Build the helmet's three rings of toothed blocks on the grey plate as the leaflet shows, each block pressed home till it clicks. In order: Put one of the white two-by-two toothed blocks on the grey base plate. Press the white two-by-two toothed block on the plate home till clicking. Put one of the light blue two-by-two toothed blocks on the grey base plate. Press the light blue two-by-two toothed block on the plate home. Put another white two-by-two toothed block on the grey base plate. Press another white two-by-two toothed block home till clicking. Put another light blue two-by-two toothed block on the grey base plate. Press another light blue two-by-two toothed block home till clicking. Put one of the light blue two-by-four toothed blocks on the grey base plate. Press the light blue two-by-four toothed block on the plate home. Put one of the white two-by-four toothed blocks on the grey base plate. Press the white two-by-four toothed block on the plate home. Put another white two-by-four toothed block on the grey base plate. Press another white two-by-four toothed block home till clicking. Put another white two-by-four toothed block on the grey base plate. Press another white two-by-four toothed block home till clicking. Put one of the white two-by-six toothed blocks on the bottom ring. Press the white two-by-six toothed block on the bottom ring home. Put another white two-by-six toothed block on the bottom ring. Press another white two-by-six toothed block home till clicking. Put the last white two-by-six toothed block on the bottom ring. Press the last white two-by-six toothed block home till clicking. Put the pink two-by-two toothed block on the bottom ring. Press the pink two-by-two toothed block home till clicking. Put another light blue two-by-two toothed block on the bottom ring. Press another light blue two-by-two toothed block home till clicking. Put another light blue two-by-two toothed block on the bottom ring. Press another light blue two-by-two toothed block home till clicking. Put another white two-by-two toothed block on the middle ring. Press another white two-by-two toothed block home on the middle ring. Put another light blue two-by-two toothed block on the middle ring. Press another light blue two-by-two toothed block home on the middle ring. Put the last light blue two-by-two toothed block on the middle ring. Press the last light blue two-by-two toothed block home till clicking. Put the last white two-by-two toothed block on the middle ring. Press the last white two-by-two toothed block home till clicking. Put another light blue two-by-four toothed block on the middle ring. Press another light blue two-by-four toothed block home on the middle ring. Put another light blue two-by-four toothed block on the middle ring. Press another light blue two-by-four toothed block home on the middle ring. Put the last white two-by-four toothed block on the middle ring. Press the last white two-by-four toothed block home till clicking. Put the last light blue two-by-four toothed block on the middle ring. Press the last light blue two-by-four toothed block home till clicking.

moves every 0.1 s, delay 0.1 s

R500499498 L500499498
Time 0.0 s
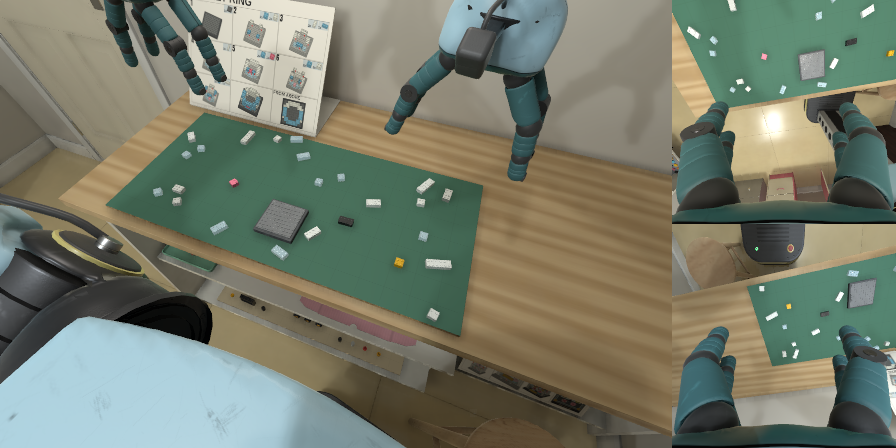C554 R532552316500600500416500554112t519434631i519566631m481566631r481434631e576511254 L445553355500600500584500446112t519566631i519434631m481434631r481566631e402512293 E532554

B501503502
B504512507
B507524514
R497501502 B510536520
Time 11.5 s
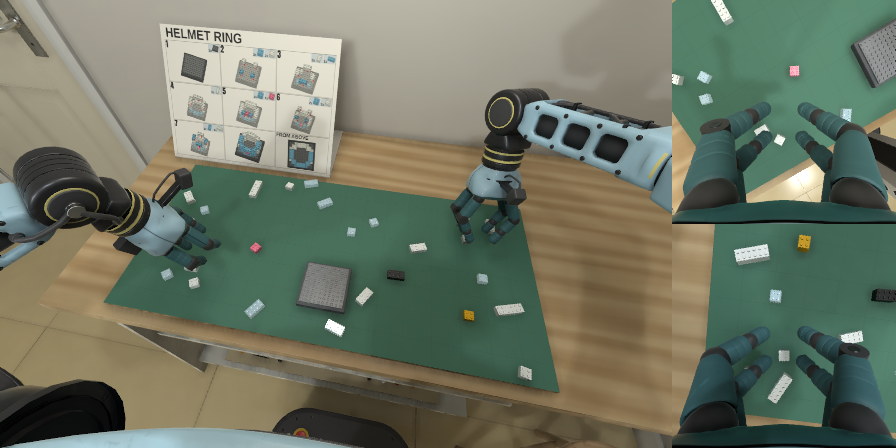C553 R569622335498593462400500505028t519478631i519522631m481522631r481478631e593551285 L441612323526593527574500433027t519522631i519479631m481479631r481521631e376569251 E510553

R500509499
R500504499
hold
hold
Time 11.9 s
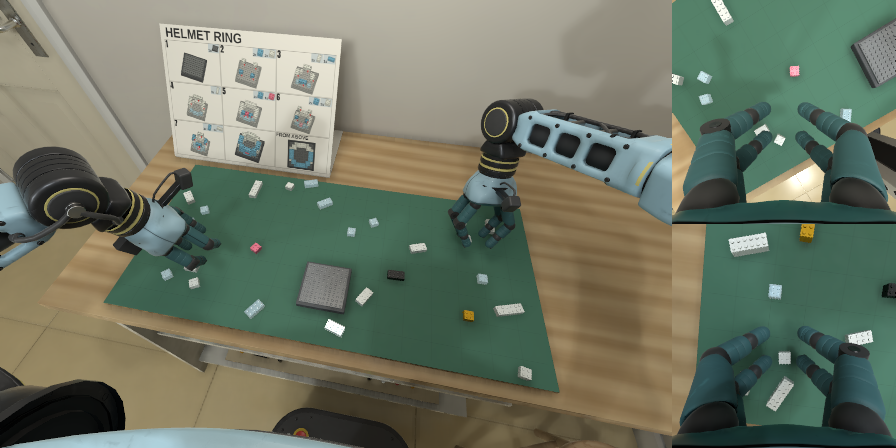C553 R569626335498593462400500505028t519478631i519522631m481522631r481478631e592553285 L441612323526593527574500433027t519522631i519479631m481479631r481521631e376569251 E510553

hold
R500501499
R500503500500501500500
R500505500
R500505500
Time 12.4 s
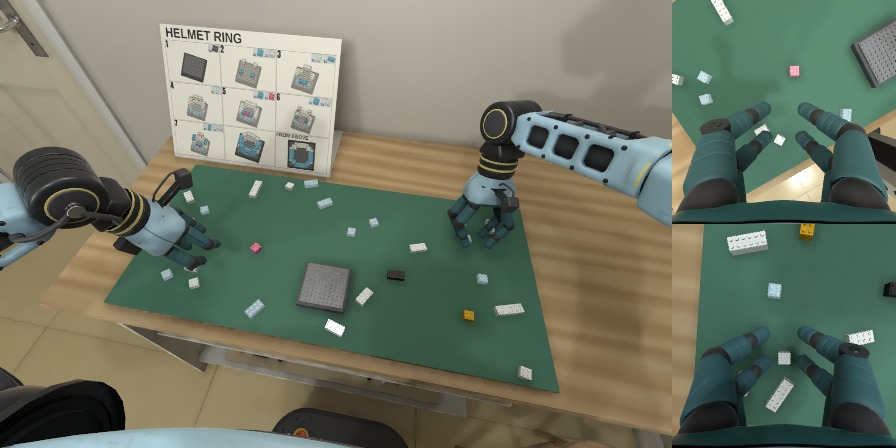C553 R568627335498593462400500506028t519478631i519522631m481522631r481478631e592553285 L441612323526593527574500433027t519522631i519479631m481479631r481521631e376569251 E510553

R500506499
R500506499
R500506499
R500505499
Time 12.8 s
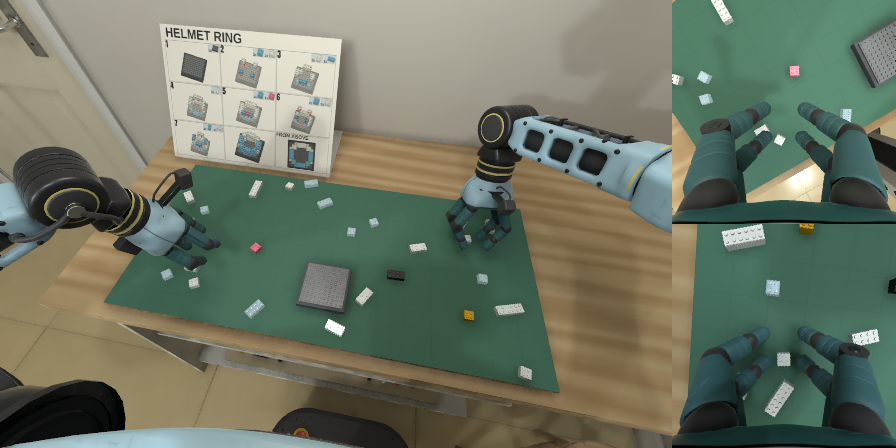C553 R568629335497593462400500506028t519478631i519522631m481522631r481478631e591554286 L441612323526593527574500433027t519522631i519479631m481479631r481521631e376569251 E510553

R500505499
R500504499
R501504499
hold
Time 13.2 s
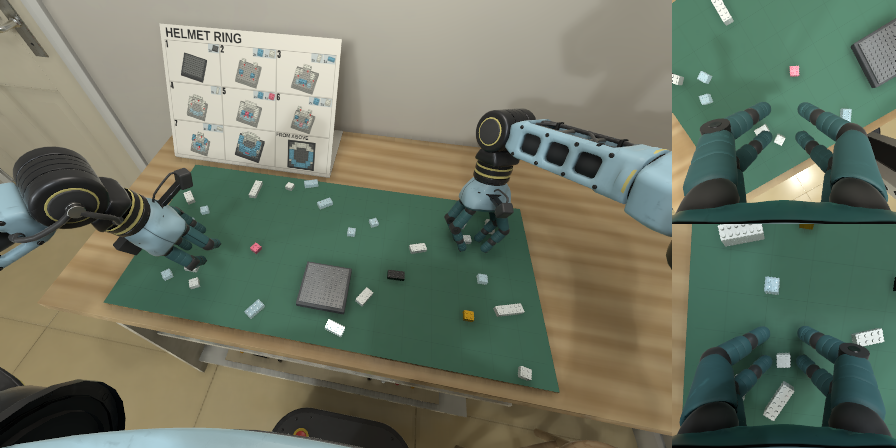C553 R568630335497593462400500506028t519478631i519522631m481522631r481478631e591556286 L441612323526593527574500433027t519522631i519479631m481479631r481521631e376569251 E510553

R501503498
R500502498
R500503498
R500503499
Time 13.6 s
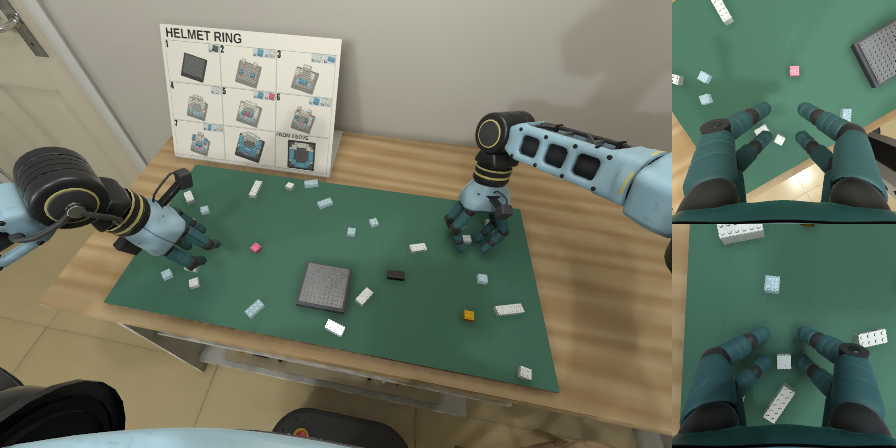C553 R568631335498593463400500506028t519478631i519522631m481522631r481478631e591556286 L441612323526593527574500433027t519522631i519479631m481479631r481521631e376569251 E510553

R501500499
Rm500500501
Rr500501501
hold
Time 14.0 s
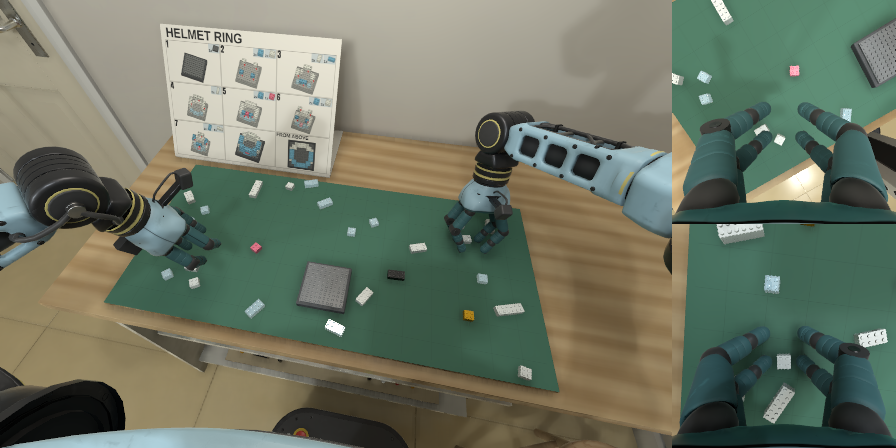C553 R568631335498593463400500506028t519478631i519522631m481522631r481478631e590556286 L441612323526593527574500433027t519522631i519479631m481479631r481521631e376569251 E510553

R500500499
hold
Rt500504500i500496500m500494500r500506500
R500500498r500506500
Ri500496500m500494499
R500500498t500504500i500496500m500494499r500507499
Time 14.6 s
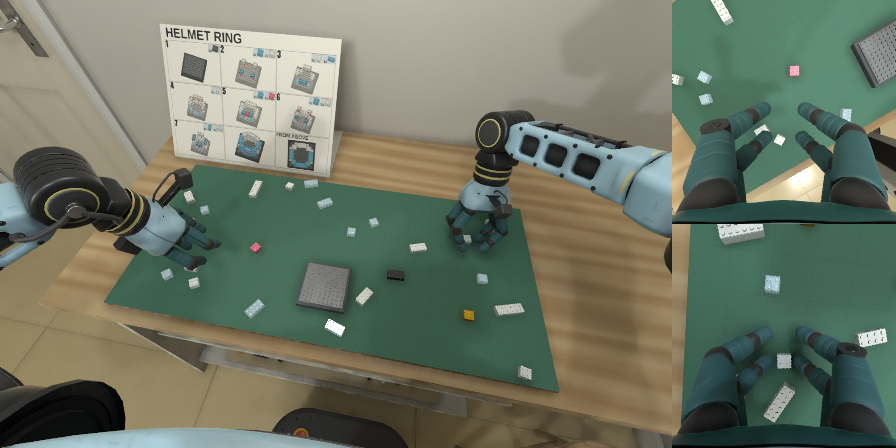C553 R568631335498593463400500506021t519481631i519519631m481517631r481480632e590556286 L441612323526593527574500433027t519522631i519479631m481479631r481521631e376569251 E510553

Ri500496500m500494499r500507499
Rt500504500i500496500m500495500r500507499
Rt500504500i500496500m500496500r500506499
Rt500504500i500496500m500501500r500501499
